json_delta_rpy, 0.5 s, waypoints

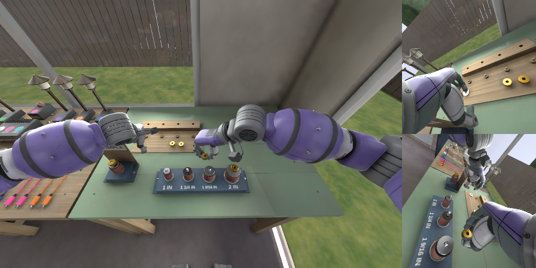R 422 -16 111, 1 0 -100, 46 89 1, 18, tips 16 30 124, 24 63 125, 7 63 125, -10 43 56. L 490 234 85, -1 0 -100, -94 -35 1, 22, tips 16 -21 106, 17 -72 108, 6 -44 74, -10 -40 66. Base. Head 0 48. Camera 150 0 528, 67 0 -74, 0 -100 0

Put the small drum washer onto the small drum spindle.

{"right": {"position": {"x": -32.3, "y": -11.3, "z": 9.4}, "rotation": {"roll": 0.0, "pitch": 0.3, "yaw": 0.0}, "grip": 0.04, "thumb": {"thumb_x": 0.5, "thumb_y": 11.6, "thumb_z": -3.1}, "index": {"index_x": -0.8, "index_y": -4.7, "index_z": -1.2}, "middle": {"middle_x": -0.4, "middle_y": -6.8, "middle_z": -2.8}, "ring": {"ring_x": 0.0, "ring_y": -1.2, "ring_z": 1.2}}, "left": {"position": {"x": 38.9, "y": 37.4, "z": -19.1}, "rotation": {"roll": 0.5, "pitch": -0.3, "yaw": 20.7}, "grip": 0.24, "thumb": {"thumb_x": -0.1, "thumb_y": 0.0, "thumb_z": 0.0}, "index": {"index_x": 0.0, "index_y": 0.0, "index_z": -0.4}, "middle": {"middle_x": 0.0, "middle_y": -0.1, "middle_z": -0.1}, "ring": {"ring_x": 0.0, "ring_y": -0.1, "ring_z": -0.1}}, "base": {"forward": 0.2, "left": -0.2, "turn_left": 0.0}}
